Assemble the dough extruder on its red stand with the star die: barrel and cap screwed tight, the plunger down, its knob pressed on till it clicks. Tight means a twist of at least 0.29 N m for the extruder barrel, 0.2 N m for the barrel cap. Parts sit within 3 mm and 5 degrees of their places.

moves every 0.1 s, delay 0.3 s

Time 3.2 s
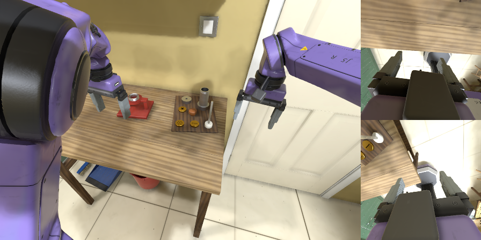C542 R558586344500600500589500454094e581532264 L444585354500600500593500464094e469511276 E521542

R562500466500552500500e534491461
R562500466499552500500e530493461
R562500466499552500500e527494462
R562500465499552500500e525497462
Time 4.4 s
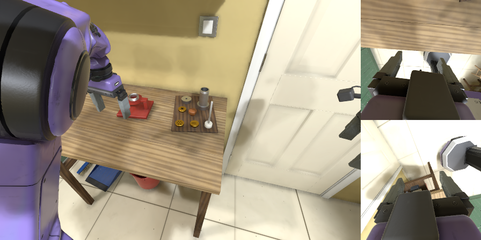C541 R611585315500600501457501410094e608527231 L444585355500600500593500464094e469511277 E521542

R516499491
hold
R503500498
hold
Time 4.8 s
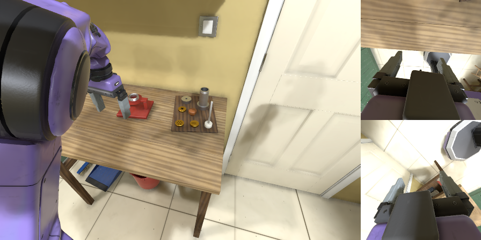C541 R625585308499600500424500435094e611529225 L444585355500600500593500464094e469511277 E521542

hold
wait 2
B500500503
B500500509
B500500516
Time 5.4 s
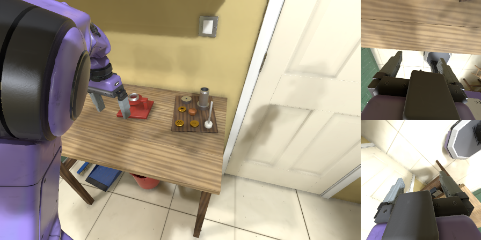C541 R627585307500600500422500438094e612529224 L444585355500600500593500464094e469511277 E521542

B500500522
R499499501 L499500500 B500500529
L499500499 B500500535
R499500501 B500500541
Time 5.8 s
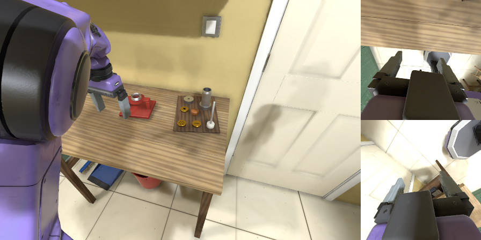C541 R627586307500600500422500438094e612529224 L444585355500600500593500464094e469511277 E521542

R499500501 B500500546
L499500500 B500500552
B500500558
B500500563
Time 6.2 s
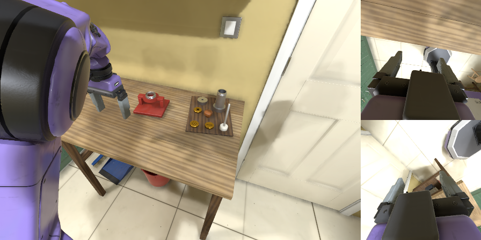C541 R627585307500600500422500438094e612529224 L444585354500600500593500464094e469511276 E521542

L499500500 B500500567
R499499500 B500500571
L499500499 B500500575
B500500578
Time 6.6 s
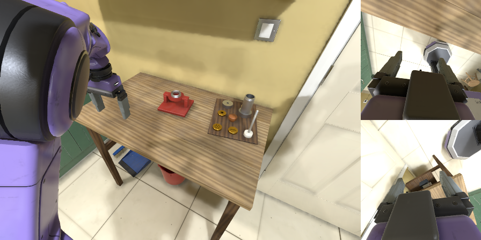C541 R627586307500600500422500438094e611529227 L444585354500600500593500464094e467511276 E521542

R499500501 B500500581
B500500584
L499500500 B500500586
B500500588
